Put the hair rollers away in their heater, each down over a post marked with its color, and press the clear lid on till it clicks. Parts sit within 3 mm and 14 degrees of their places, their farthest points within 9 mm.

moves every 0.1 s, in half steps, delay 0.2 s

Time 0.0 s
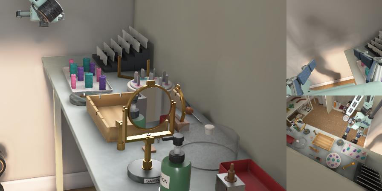C520 R400600736467527590594509532138e358523678

hold
B500499500
B501496500
B502492500
B503488500
B504484500
B505480500
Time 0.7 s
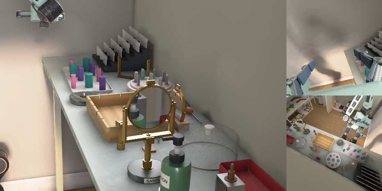C520 R401600734467527590594509532138e360523675

B506477500
B507474499
B507471499
B508469500
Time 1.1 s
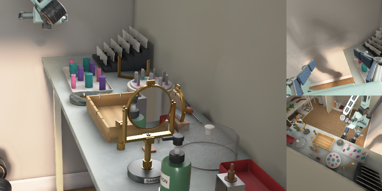C520 R405600726467527590594509532138e365523667

B508466500
B509465500
B509463499
B510462499
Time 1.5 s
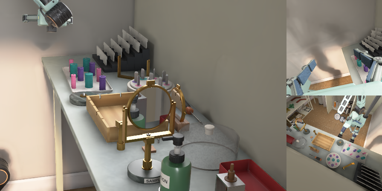C520 R412600713467527590594509532138e372523654

B510461499
B510462500
B509462500
B509463500
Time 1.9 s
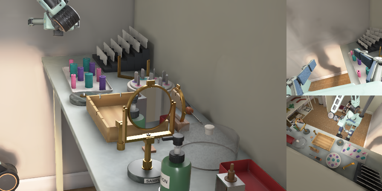C520 R420600698467527591594509532138e380523638

B509464499
B509465499
B508466500
B508468500
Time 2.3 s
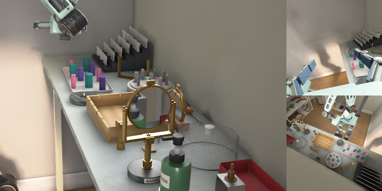C520 R428600684467527591594509532138e388523624

B507472500
B506475500
B505479500
B505482499
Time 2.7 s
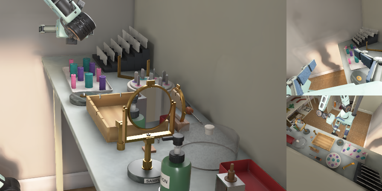C520 R435600672467527591594509532138e394523612

B504485499
B503489500
B502493500
B501497500
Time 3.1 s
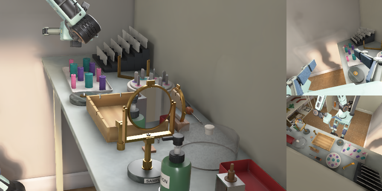C520 R439600665467527591594509531138e397523606

hold
hold
hold
R500504500498500498500
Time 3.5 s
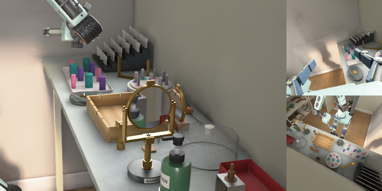C520 R439600664467527591594509531138e398523606

R498512502494498497500
R496522504489496493500
R496532504485494489500
R496542504481492486500
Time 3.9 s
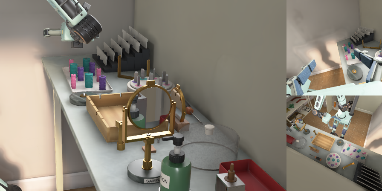C520 R439603664467531589594508532138e397523606

R498550502476490480500
R500556500471488475500
R506560495467484471500
R513564491465482467500e483492514
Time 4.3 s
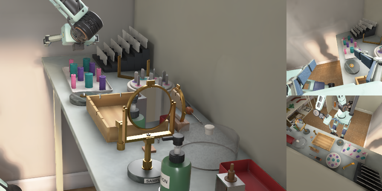C520 R438612665466547581593502538138e395522610

R525564487464480459500e479490514
R534558483463478453500e476490518
R549550483461474448500
R565540484462468439500
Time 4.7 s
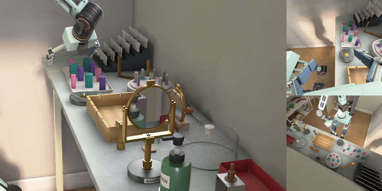C520 R442626662473574561585488552138e392520613

R579524488463460431500
R594504499464448425500
R602484518464430417500
R602468538459408414500
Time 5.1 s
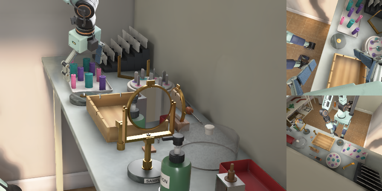C520 R457633660501594535557471577138e387518618

R586462558456394418500
R563466564455392430500e490498523
R541474566454396442500e494498523
R524482564453400448500e498500520
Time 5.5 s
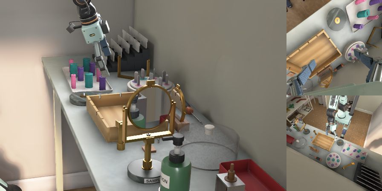C520 R479626671541588522467492594138e383517622

R514490563451402453500e502502518
R506494564449404455500e504504518
R500496564449406457500e504504520
R493496567451408457500e504502520
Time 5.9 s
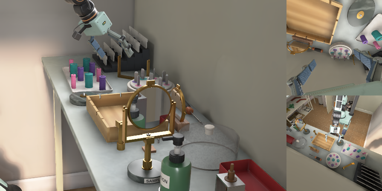C520 R482623683553580527421535550138e384518627

R487496572451410457500e504502520
R483496572453412456500e502504520
R477498575455414456500e502504520
R471498573457416454500
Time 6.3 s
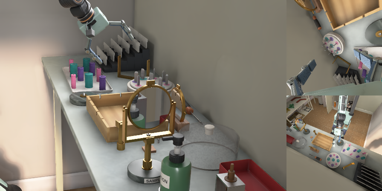C520 R480622698556574537429566475138e385518631

R465500570459418454500
R461502570461420456500
R458502566464426457500
R458502560468432459500e498504516
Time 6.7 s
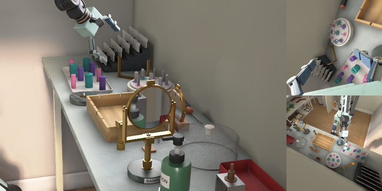C520 R473622714554568549487564425138e385519635

R453504557472434461500e499502514
R455504551476440462500e499502514
R452506547479444466500e497502514
R456506541481450470500
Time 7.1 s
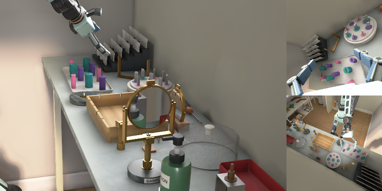C520 R464622727546566559545540420138e384520639

R461506534483454472500
R465506530485460475500
R468506523488466479500
R474504519492472483500
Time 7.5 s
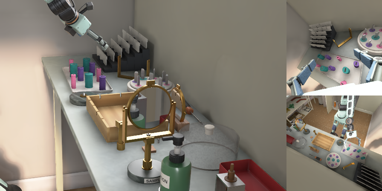C520 R455624735538565566578515440138e383520642

R479504514495478486500
R485502510495486490500
R490500505498492496500
hold
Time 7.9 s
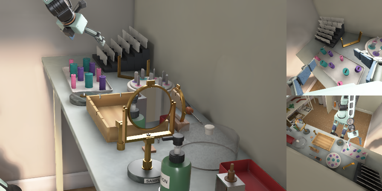C520 R449625739533564569590501456138e383520643

R500500500500500500500
hold
hold
R503518492500500500460
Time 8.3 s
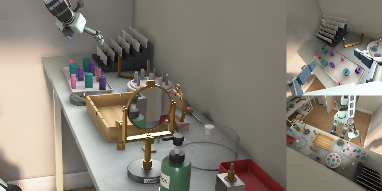C520 R448625739533564569591500457138e383520643

R506538481500500500460
R509564467500500500460
R510582457502500500460
R510582457502500500460
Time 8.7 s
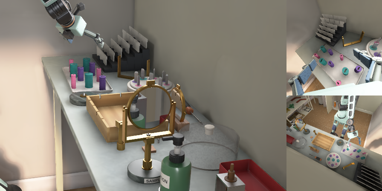C520 R449632735532565569591500458119e385522646

R510568463500502498460
R507546473500502498460
R503528486500500500469
R501514494
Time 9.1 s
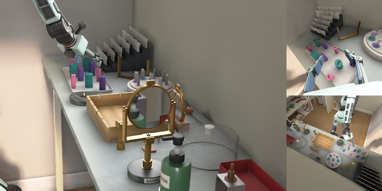C520 R452646728533564569590500457069e391527654

hold
hold
hold
R498512500
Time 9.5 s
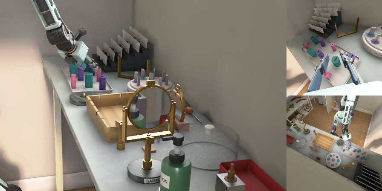C520 R452649727533564570590500457045e392528655

R498524500
R500532500
R500532500
R500524500
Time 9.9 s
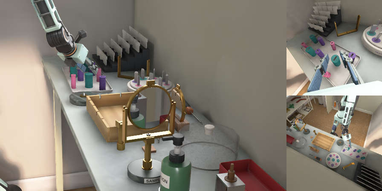C520 R452653727533564570590500457045e394531658

R500514500
R500508500
hold
hold
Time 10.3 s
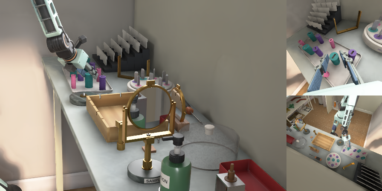C520 R452657727533564570590500457045e396533661

R498498500500500500483
hold
R500500500
hold
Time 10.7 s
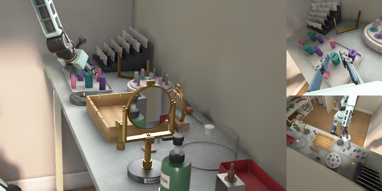C520 R452657727533564570590500457033e396533661

R502498500
R502484500500500500494
R504464500500502500500
R516438494500508500500
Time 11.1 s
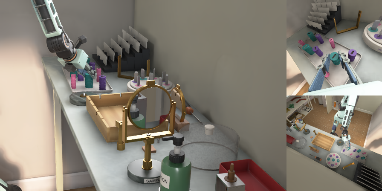C520 R452654727533564570590500457033e395532660

R529422489500518500500
R548422481500528500500
R562436476500536498500
R576450472500538498500
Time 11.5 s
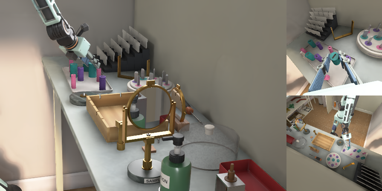C520 R458641724542564565584500446033e388525651

R581462468500540500500
R587472465500540500500e483508530
R591480467500540498500
R591486467500538498500
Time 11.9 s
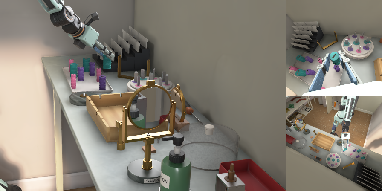C520 R475632718558564550565500424033e383524651

R589492465500538498500
R591496465500540498500
R591498467498540498500
R593500467498540498500
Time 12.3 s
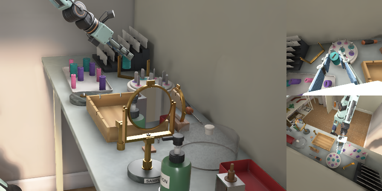C520 R497630710571564529538500407033e383529663

R591502465500540498500
R585502467500540498500
R577504470500538498500
R562508478500538498500
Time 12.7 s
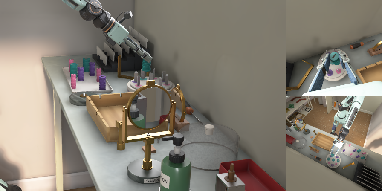C520 R514630704576565509512500401033e388541676

R549512483500536498500
R529514491500528498500
R516514494500518498500
R506508497500510498500
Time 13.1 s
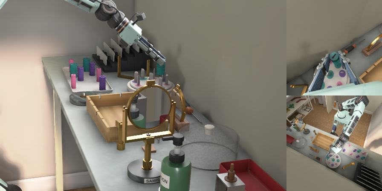C520 R524632700576564490487500401033e392555687

hold
hold
hold
R496500500
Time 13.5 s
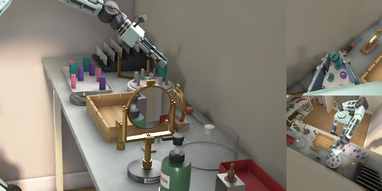C520 R525633700576564486482500402033e392558689

R492500503
R492500505
R494500505
R496500502
hold
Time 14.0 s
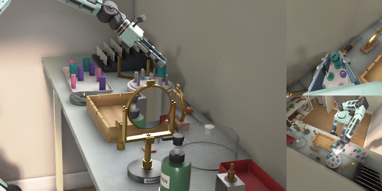C520 R524633700576564487483500402033e391558689

hold
hold
R500502500
R498506500500498500500
R498508500
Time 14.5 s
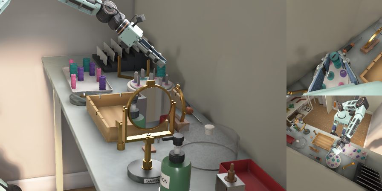C520 R524633701576564487483500402033e391558689

R498508500
R500510500
R500510500
R500510500
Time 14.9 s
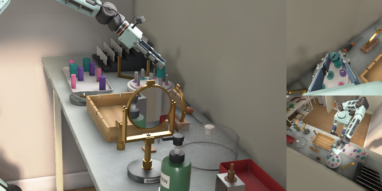C520 R523635701576564487483500401033e391559690

R500508500e499510508
R500508500
hold
hold
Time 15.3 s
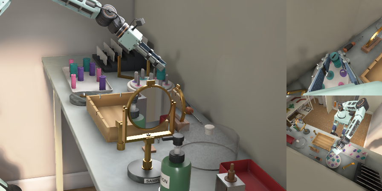C520 R524637701576564487483500401033e391560691

R498498498
hold
hold
hold
R500514500
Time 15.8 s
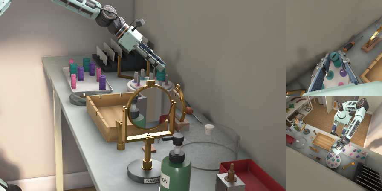C520 R523637701576564487483500401033e391560691

R500530500
R500536500
R500532500
R500522500
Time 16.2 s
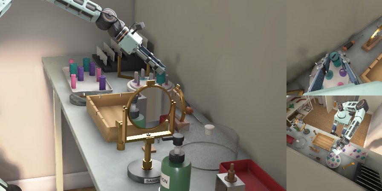C520 R523642701576564487483500401033e392563692

R500516500498500500510
R500508500498500500507
hold
hold
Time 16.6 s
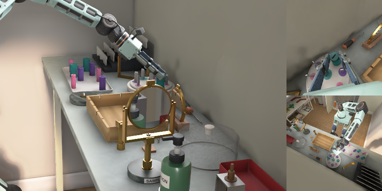C520 R523646701576564487483499401041e392566693

R498496500
R496482502
R488462503
R461448510500494500500
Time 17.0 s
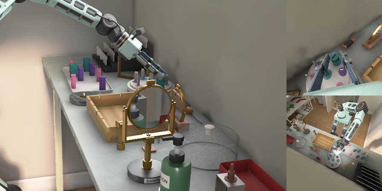C520 R523644701576564487483499401040e392565693

R431448517500490502492
R408464525500484502500
R398488526500480500500
R394506529500478500500
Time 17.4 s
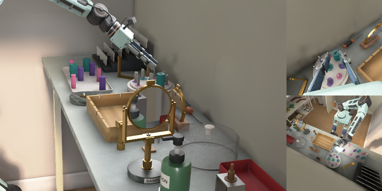C520 R510634704576564493491499400032e380552690

R394514527498478502500
R398520526498478502500
R398520526500478502500
R394522529500478502500
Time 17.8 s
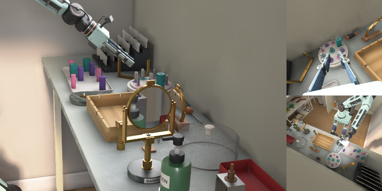C520 R487637710576564506508499400032e362545686

R394522527500478502500
R398522526498478502500
R398522526498476502500
R396522528500476502500e441490472
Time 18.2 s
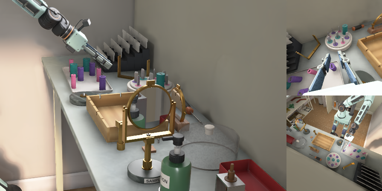C520 R464642715574565519525499403032e347542682

R400520526500478502500e445492471
R412518523500478502500e457492474
R428516519500478502500e470490477
R449512513498484502500e484490483
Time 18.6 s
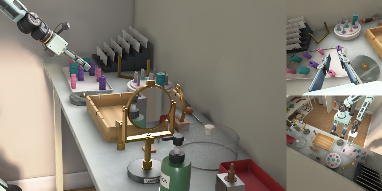C520 R443646720569566531542500409032e334540676

R471506509498490502500e495492488
R486504505e501494494
R496502500500498500500
R500500500
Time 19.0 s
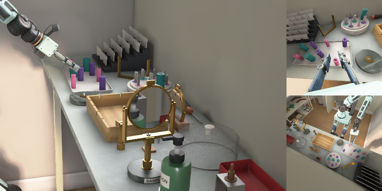C520 R435648722565566537549500413032e332539674

hold
R500502500
R500512500
R500524500
R500532500
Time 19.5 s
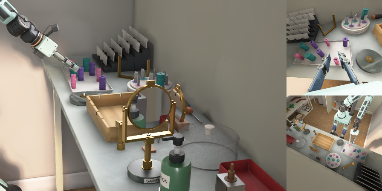C520 R435649722565566537550499413032e332540675

R500534498
R500526498
R500516500
hold
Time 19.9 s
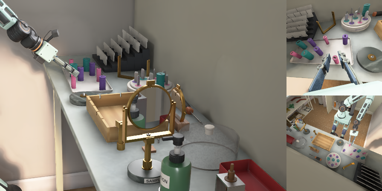C520 R435655722565566537549499413032e331545680

R500502500
R500500500502500502480
hold
R500500500500500500500
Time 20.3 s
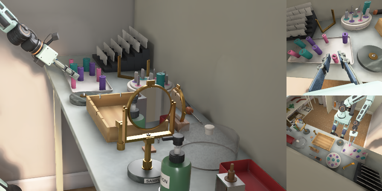C520 R435656722565566537550500413032e332545680

hold
R500500500
hold
R502496500
